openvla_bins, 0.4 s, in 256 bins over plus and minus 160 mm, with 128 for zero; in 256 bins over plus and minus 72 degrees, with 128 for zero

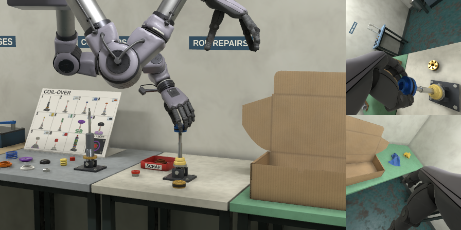R 146 -175 1415, 0 99 14, 99 -1 11, 96, tips 15 -12 123, 26 105 124, 5 106 125, -16 106 122, -40 102 103. L 23 40 1972, 29 93 24, -36 -13 93, 39, tips 15 -21 124, 23 -75 125, 5 -75 125, -13 -68 122, -33 -69 110. Base. Camera 1286, 0 -99 -14

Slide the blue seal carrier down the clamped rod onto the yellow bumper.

128 128 128 128 128 128 255 128 128 128 128 128 128 128 128 128 128 128 128 128 128 128 128 135 129 128 128 128 64 128 128 128 128 128 128 128 128 128 128 128 128 128 128 128 128 128 128
